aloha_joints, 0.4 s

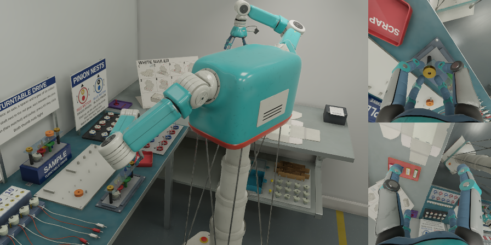R joints 58 88 -27 120 110 -109 -39, 341 -375 438, 1 1 -100, 0 100 1, 126, tips 0 -73 123, 72 0 123, 0 72 123, -72 0 123. L joints 12 59 -36 122 53 -88 81, 302 337 82, 0 0 -100, -85 -53 0, 33, tips 0 23 123, 23 0 123, 0 -23 123, -23 0 123. Torso joints 557. Base. Camera -705 1066 925, 62 -64 -46, -70 -71 5
[0.201, 1.033, -0.632, 2.137, 0.917, -1.545, 1.420, 0.26, 0.000, 0.023, 0.123, 0.023, 0.000, 0.123, 0.000, -0.023, 0.123, -0.023, 0.000, 0.123, 1.017, 1.540, -0.477, 2.089, 1.928, -1.901, -0.678, 1.00, 0.000, -0.073, 0.123, 0.072, 0.000, 0.123, 0.000, 0.072, 0.123, -0.072, 0.000, 0.123, 0.557, 0.000, 0.000, 0.000]

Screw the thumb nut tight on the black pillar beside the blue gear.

[0.113, 0.908, -0.480, 2.129, 0.847, -1.663, 2.069, 0.14, 0.000, 0.013, 0.123, 0.016, 0.000, 0.123, 0.000, -0.018, 0.123, -0.017, 0.000, 0.123, 1.017, 1.540, -0.477, 2.090, 1.927, -1.901, -0.678, 1.00, 0.000, -0.073, 0.123, 0.072, 0.000, 0.123, 0.000, 0.072, 0.123, -0.072, 0.000, 0.123, 0.557, 0.000, 0.000, 0.000]
